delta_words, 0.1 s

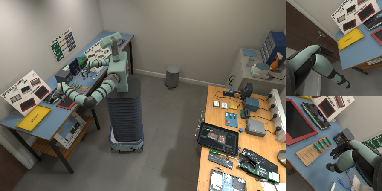R -686 1262 1619, 1 100 1, -98 1 18, 23, tips 12 22 104, 20 57 106, 5 57 105. L -730 1069 1028, 0 100 0, 100 0 3, 81, tips 13 10 103, 18 -89 104, 3 -89 105. Base. Camera 1413, -1 70 72, 100 2 0

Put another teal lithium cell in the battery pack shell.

R left 32 down 25 near 9 cw 2 close 1t500499500m500500500 L left 1 down 1 near 1 tipaway 0 B500500500
